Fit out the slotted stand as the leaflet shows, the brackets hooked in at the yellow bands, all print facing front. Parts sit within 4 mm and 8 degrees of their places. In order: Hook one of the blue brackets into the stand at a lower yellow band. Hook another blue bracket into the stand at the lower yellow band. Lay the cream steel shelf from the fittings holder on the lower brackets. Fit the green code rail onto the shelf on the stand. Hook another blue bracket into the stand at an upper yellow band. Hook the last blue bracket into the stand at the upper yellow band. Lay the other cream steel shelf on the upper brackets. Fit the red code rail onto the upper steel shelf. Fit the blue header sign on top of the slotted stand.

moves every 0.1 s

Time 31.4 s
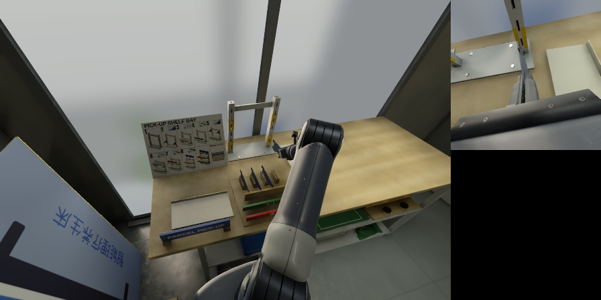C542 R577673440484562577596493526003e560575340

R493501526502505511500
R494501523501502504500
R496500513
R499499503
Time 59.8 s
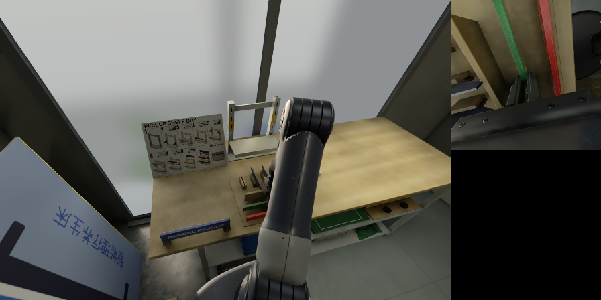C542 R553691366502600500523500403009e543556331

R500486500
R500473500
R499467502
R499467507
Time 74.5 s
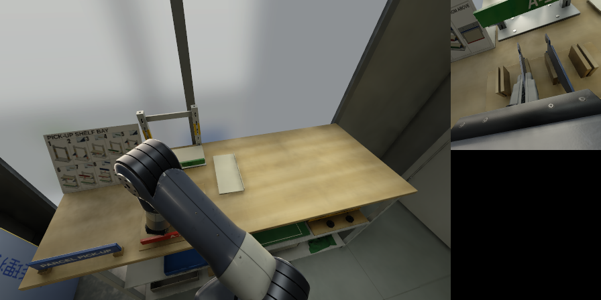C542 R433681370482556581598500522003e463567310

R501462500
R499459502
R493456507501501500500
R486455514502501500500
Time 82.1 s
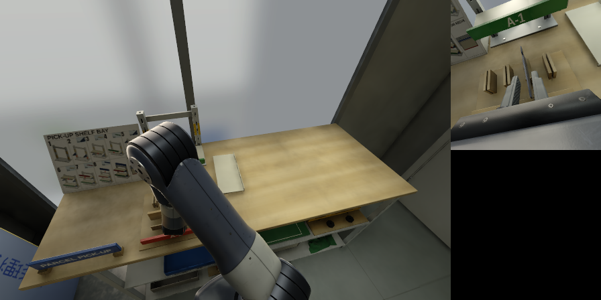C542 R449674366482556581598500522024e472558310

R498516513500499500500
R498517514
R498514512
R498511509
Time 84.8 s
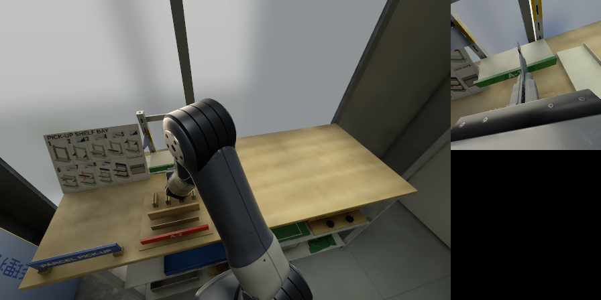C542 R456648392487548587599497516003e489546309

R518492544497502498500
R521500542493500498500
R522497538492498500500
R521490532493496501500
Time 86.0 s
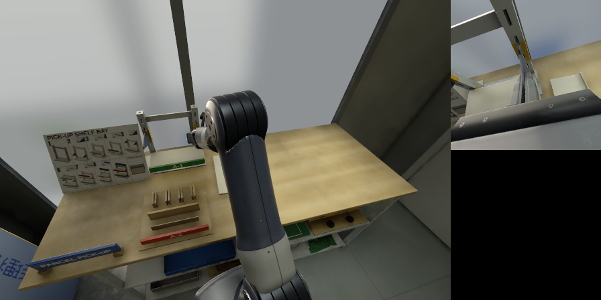C542 R469635426482557580598500522003e504547319

hold
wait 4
R500499498
hold
hold
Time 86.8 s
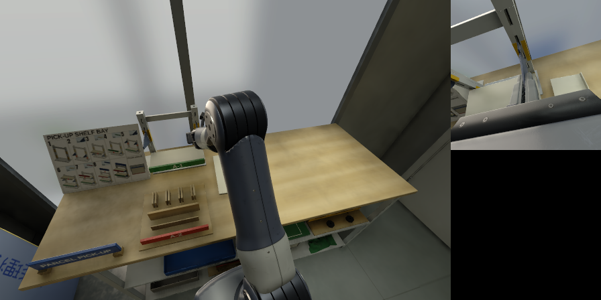C542 R469635425482557580598499522003e504547319

hold
R501498503500500500500
R500497506
R499498508
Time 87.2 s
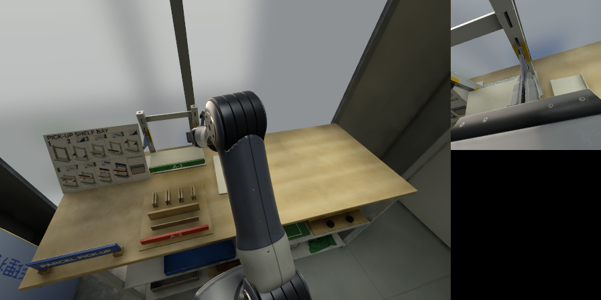C542 R469635427482557580598499522003e504547320

R498498509
R498498510
R498498510
R499501506
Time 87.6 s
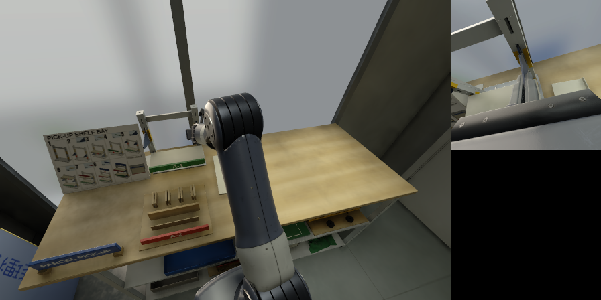C542 R468635432482557580598499522003e503549323

R500504502
R500506501
R501508500
R501506500
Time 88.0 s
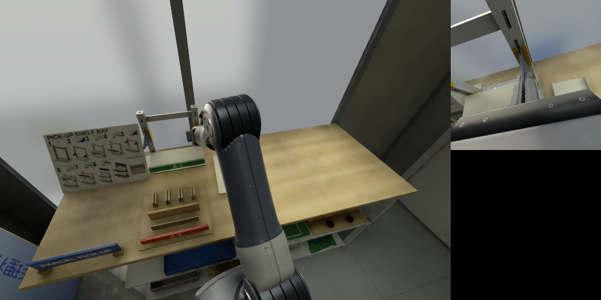C542 R468638432482557580598499522003e503551324

hold
hold
R500500500500500500521
hold
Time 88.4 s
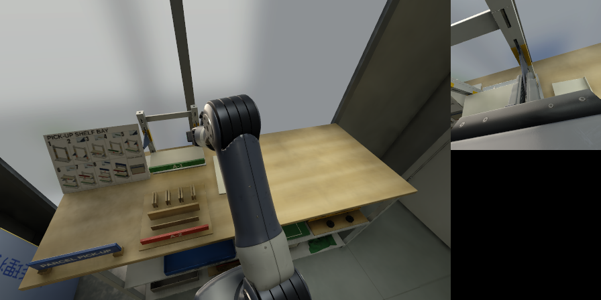C542 R468638432482557580597499522011e503551324

hold
R501500499
hold
hold
R504491487
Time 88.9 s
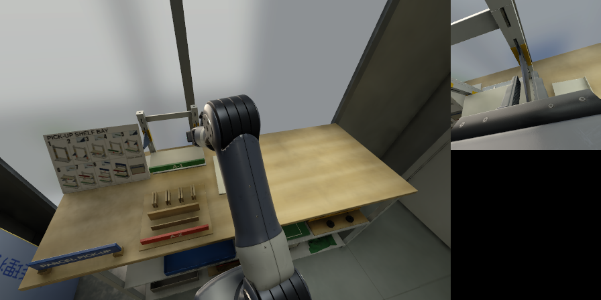C542 R468639432482557580597499522024e503551325

R506483476
R507480473500501501500
R507483477499504503500
R508485486498511509500
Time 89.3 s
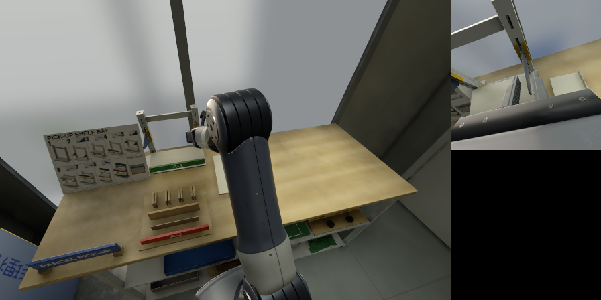C542 R470631422483557581598502520024e505543315

R508489494498518514500
R509492499497523517500
R510495501497526519500
R512498501496527520500
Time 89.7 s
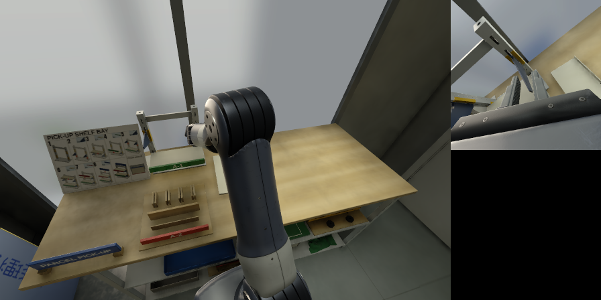C542 R474627421495557582595527487024e505542312

R515502501496528519500
R518505501495529518500
R520509501495529517500
R523512501494529516500
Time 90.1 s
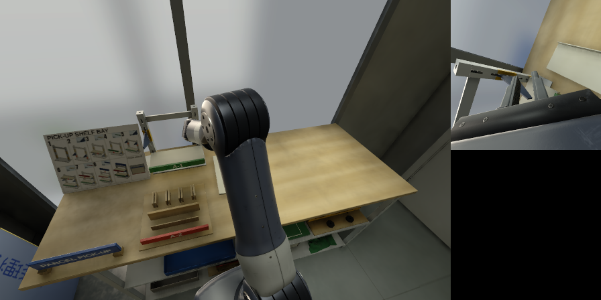C542 R481630421513563576569549447024e503544315

R525515501494529515500
R527517500494529514500
R527519500494530514500
R526519500494530515500
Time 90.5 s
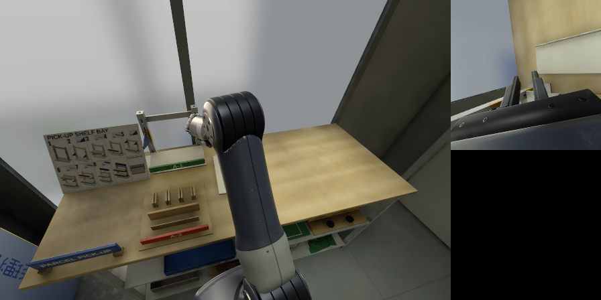C542 R492638422528575560526554420024e503548321

R524520500495530515500
R523520499495530515500
R521519499495529515500
R521519499496530515500
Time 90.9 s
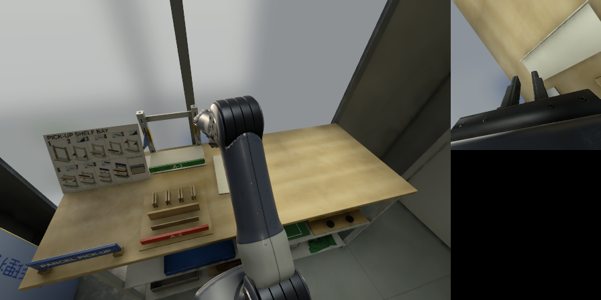C542 R502647422532586540476548416024e506554329

R520520500496530515500
R519520500495530515500
R519519499495530515500
R519519499495530515500
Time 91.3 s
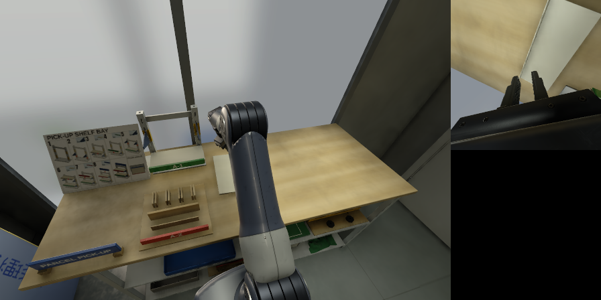C542 R510656422525595520430532436024e511561337

R518518499494529515500
R518519499494529515500
R517518500494528514500
R513514500495522511500
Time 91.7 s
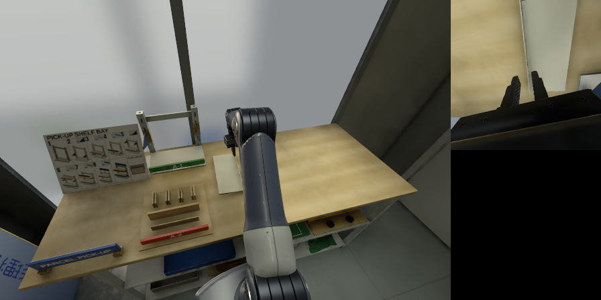C542 R518665422508600504405509472024e519568344

R509509500497515508500
R504504500499508504500
hold
R500499499500500500500
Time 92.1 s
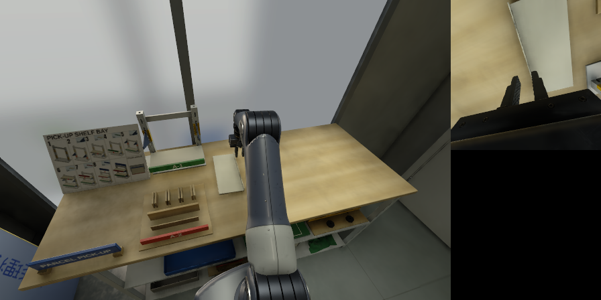C542 R520667422501600500401501486024e522571346

hold
R500501499
R499513499
R499526498
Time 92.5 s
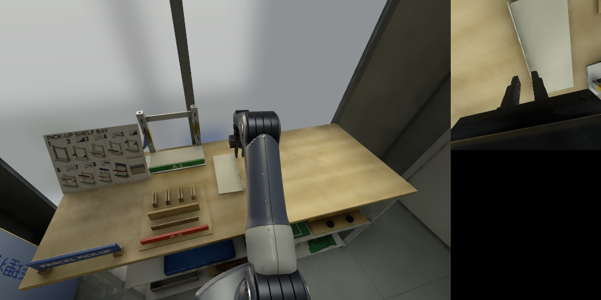C542 R520670422501600500401501485024e522572347

R500535498500499500500
R500539498
R499536499
R499530499
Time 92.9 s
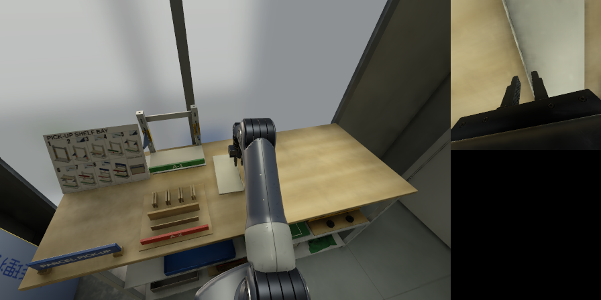C542 R520686421501600500401501485024e522580351

R500524499
R501519499
R501510500
hold
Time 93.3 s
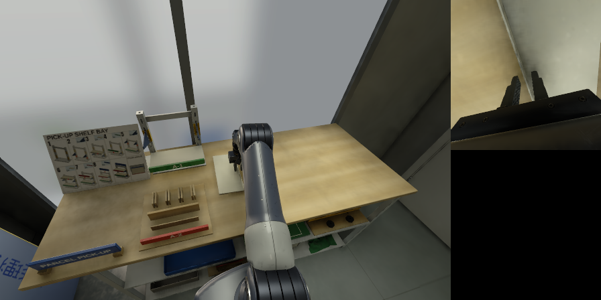C542 R520695422501600500401501485024e522586353

R500499499
hold
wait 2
R500500499500500500476
hold
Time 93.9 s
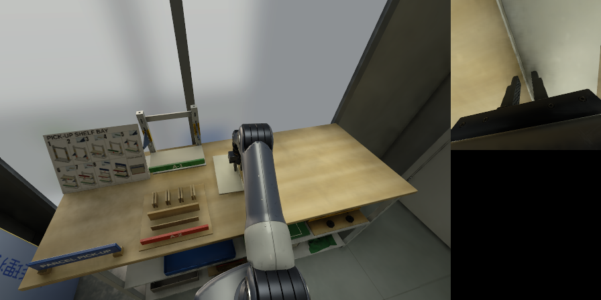C542 R520695421501600500401501485019e522586353

hold
hold
hold
hold
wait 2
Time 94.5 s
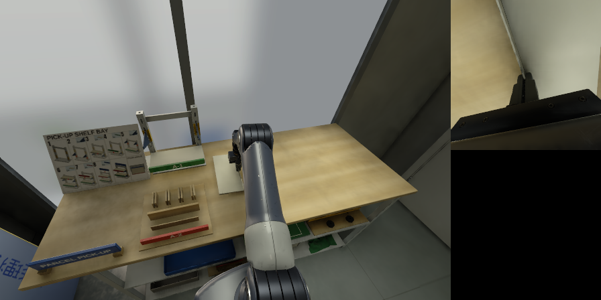C542 R520695421501600500401501485003e522586353

R500484499
R500467498500501500500
R498454494500505501500
R497448488500511502500
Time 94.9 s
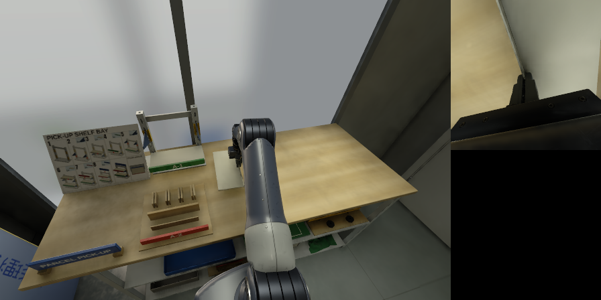C542 R519683420501600500401501488003e522578349

R495446482501516503500
R493448477501520503500
R491451474500521502500
R490452472499522502500
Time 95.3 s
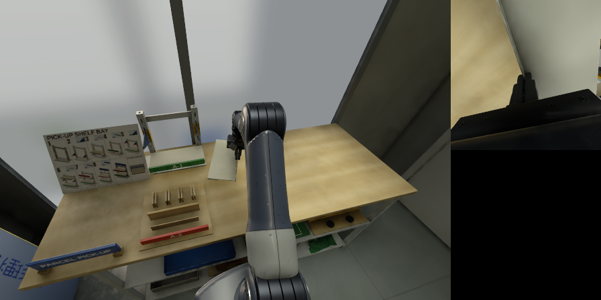C542 R516661411498600502401498517003e521559337

R488453472500522502500
R486452473500521502500
R483452476500519501500
R479453478500519501500
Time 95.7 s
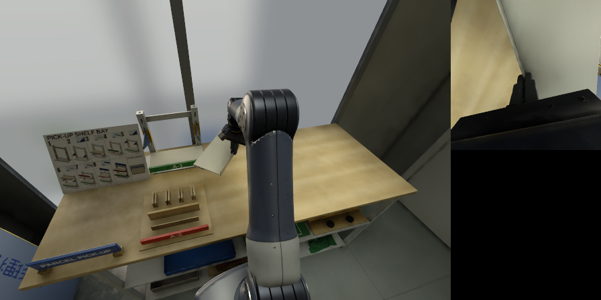C542 R510640400497600503412496547003e519546322

R472456480500518500500
R466461484500518500500
R458471489500517500500
R452479493499517500500
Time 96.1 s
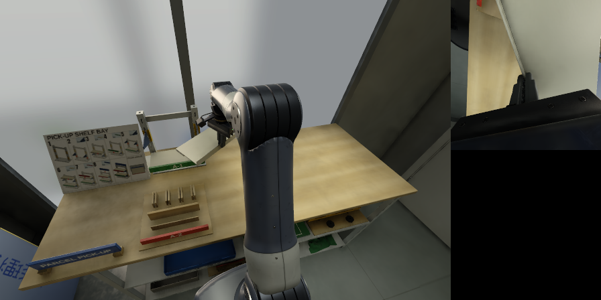C542 R494624394499600504428497570003e514540313

R448487496499517500500
R446493498499517500500
R446498499499516500500
R446501500499517501500
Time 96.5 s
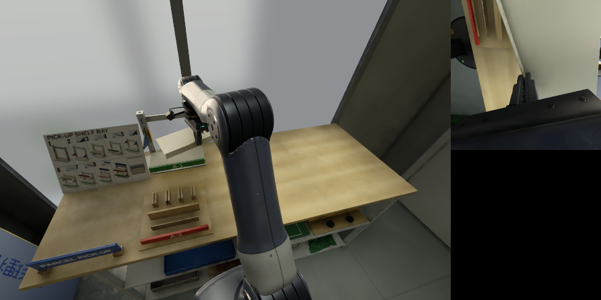C542 R471621393501600501449499586003e504545316

R447503501500518501500
R448504503500518501500
R456505509500515501500
R466505514500511501500
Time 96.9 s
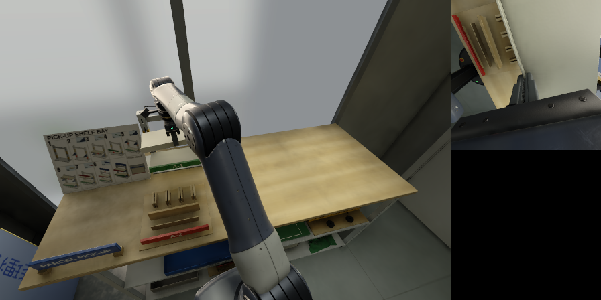C542 R448623395501600500473500596003e492555324

R480504519501506501500
R492502520
R499500513501500501500
hold
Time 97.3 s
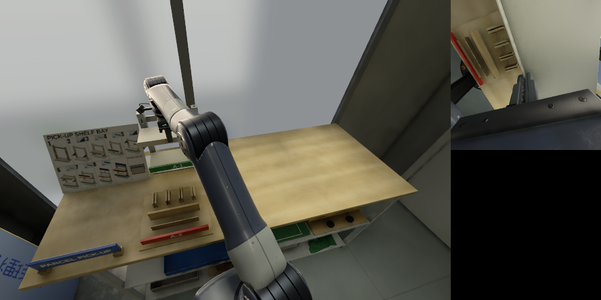C542 R442625402500600500478500598003e487564330

hold
hold
hold
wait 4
R500501507
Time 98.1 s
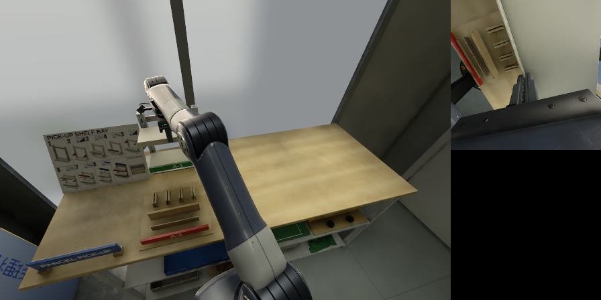C542 R442625403500600500478500598003e487564330

R499504513502500501500
R499508511
R500509505
R500510502
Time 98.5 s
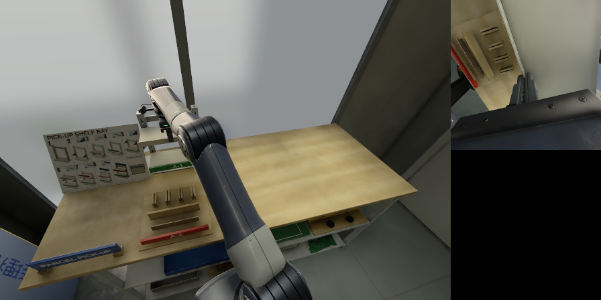C542 R442629407499600501478499598003e486569334

R501508500
R501504499501500500500
hold
hold
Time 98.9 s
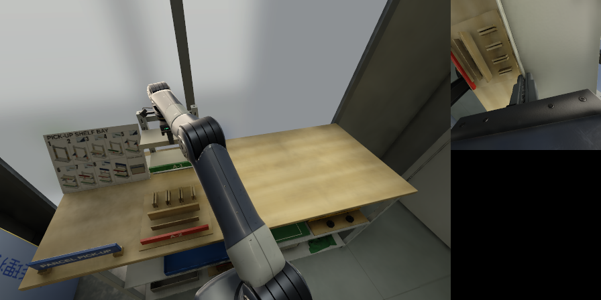C542 R442632407500600502478498598003e486569334

hold
R501499500500500500521
hold
hold
hold
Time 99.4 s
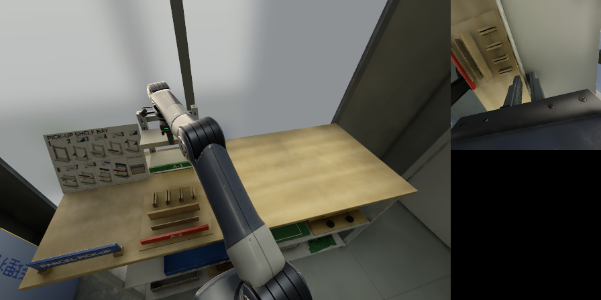C542 R442631407500600502478498598021e486570334

hold
hold
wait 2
R501487499500500500514
R501475497
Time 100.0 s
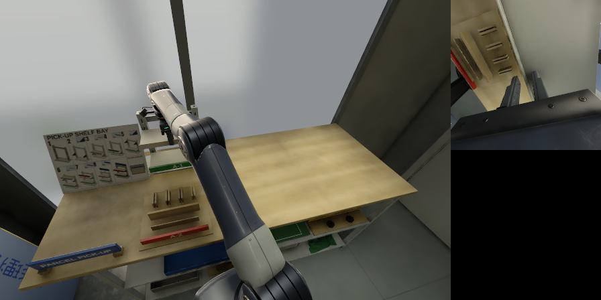C542 R442630407500600502478498598029e486570334

R502477490
R503486481500500499500
R505496468499500498500
R507506457498500498500
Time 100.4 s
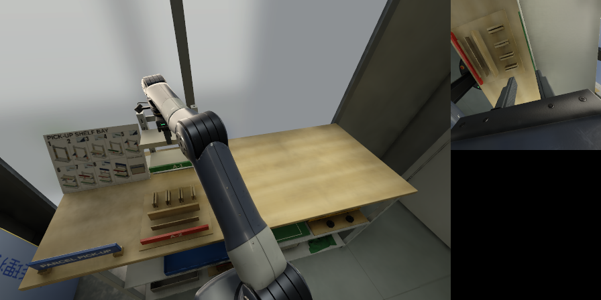C542 R442623399501600501478499598038e487561327

R507515453
R507521453499501499500
R507525455
R507527457
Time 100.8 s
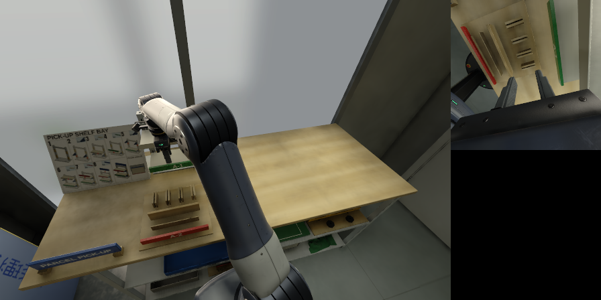C542 R444632379503600500479501598038e491549315

R507527457499500500500
R507527457
R507527457
R508527457500500501500
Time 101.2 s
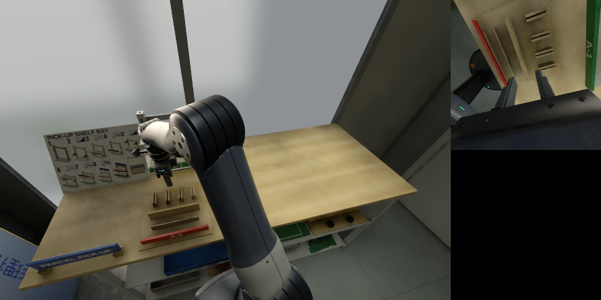C542 R446645361503600499478501598038e493543306

R508527457
R507526458501500501500
R507526458
R507526459500499502500
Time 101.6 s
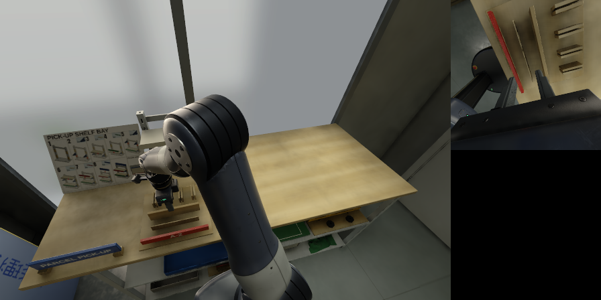C542 R449657342501600500478500598038e493540300

R506521468500499502500
R505514477
R503507488
hold
